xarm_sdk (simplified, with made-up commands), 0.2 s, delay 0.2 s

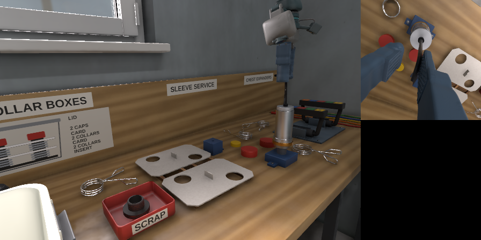R 464 -149 1048, -3 1 -100, 11 99 0, 26. Camera 360 553 1099, 55 -80 -25, -83 -56 -4
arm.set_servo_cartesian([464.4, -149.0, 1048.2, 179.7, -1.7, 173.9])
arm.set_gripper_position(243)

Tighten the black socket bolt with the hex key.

arm.set_servo_cartesian([464.3, -148.8, 1047.9, 179.7, -1.5, 173.7])
arm.set_gripper_position(0)
